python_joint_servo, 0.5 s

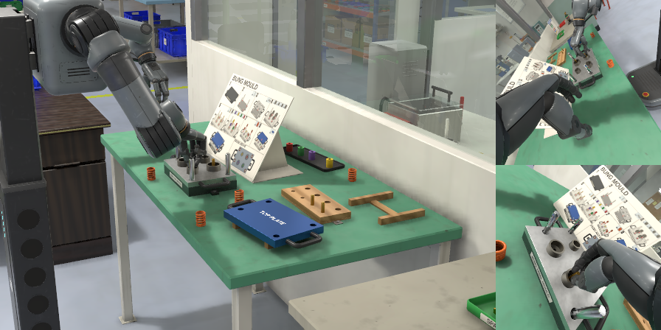R joints 20 34 -75 109 -8 -56 58, 411 40 81, 8 2 -100, 84 54 8, 1, tips 17 38 123, 24 58 125, 6 53 123, -13 42 59. L joints -7 89 -12 103 123 -60 -79, 416 421 192, 0 0 -100, -27 96 0, 61, tips 17 -8 124, 27 -85 125, 6 -86 125, -13 -40 67. Torso joints 821. Base. Camera -330 -2001 828, 39 86 -33, 91 -42 -1
right.servo_j([0.357, 0.585, -1.310, 1.910, -0.139, -0.981, 1.013])
right.gripper.move(0.001)
right.move_thumb(0.017, 0.038, 0.123)
right.move_index(0.024, 0.058, 0.125)
right.move_middle(0.006, 0.053, 0.123)
right.move_ring(-0.013, 0.042, 0.059)
left.servo_j([-0.126, 1.547, -0.201, 1.793, 2.148, -1.049, -1.381])
left.gripper.move(0.061)
left.move_thumb(0.017, -0.008, 0.124)
left.move_index(0.027, -0.085, 0.125)
left.move_middle(0.006, -0.086, 0.125)
left.move_ring(-0.013, -0.040, 0.067)
torso.move(0.821)
base.move(0.000, 0.000, 0.000)

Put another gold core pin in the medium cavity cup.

right.servo_j([0.358, 0.586, -1.309, 1.916, -0.137, -0.986, 1.011])
right.gripper.move(0.003)
right.move_thumb(0.017, 0.037, 0.123)
right.move_index(0.024, 0.059, 0.125)
right.move_middle(0.006, 0.053, 0.124)
left.move_ring(-0.013, -0.040, 0.066)
